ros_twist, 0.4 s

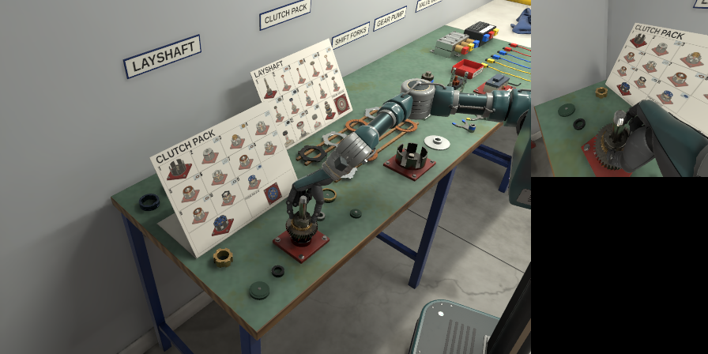R 579 315 97, -8 47 -88, 99 17 0, 27, tips 14 17 124, 15 74 125, 6 45 62, -10 43 56, -22 42 51. Base. Camera 273 1141 930, 35 -70 -62, -90 -44 -1

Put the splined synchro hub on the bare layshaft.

twist: {linear: {x: 0.000, y: 0.000, z: 0.000}, angular: {x: 0.00, y: 0.00, z: 0.00}}
gripper: {position: 0.032}
thumb: {thumb_x: -0.003, thumb_y: -0.050, thumb_z: 0.007}
index: {index_x: -0.008, index_y: 0.049, index_z: 0.008}
middle: {middle_x: 0.000, middle_y: -0.004, middle_z: 0.002}
ring: {ring_x: 0.001, ring_y: -0.002, ring_z: 0.000}
little: {little_x: 0.000, little_y: 0.000, little_z: 0.000}
cmd_vel: {linear: {x: 0.000, y: 0.000}, angular: {z: 0.000}}
